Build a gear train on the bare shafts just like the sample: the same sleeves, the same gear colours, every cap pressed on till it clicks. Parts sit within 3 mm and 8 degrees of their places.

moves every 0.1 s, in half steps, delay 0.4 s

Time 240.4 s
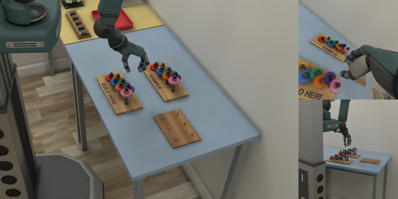C542 R496738549501600500597499524030t515524624i524569626m507569625e480598541

done
